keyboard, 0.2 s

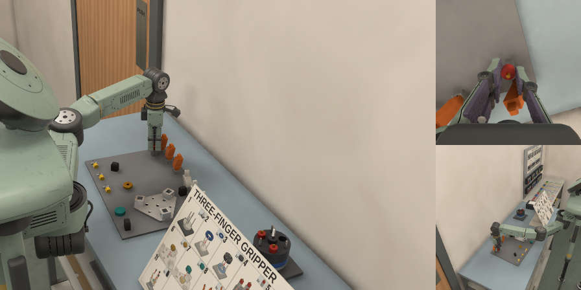R -140 958 1550, 0 100 0, -11 0 99, 21. Base. Camera 1014, 5 52 85, 100 -9 0

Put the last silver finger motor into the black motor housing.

> f1 x13
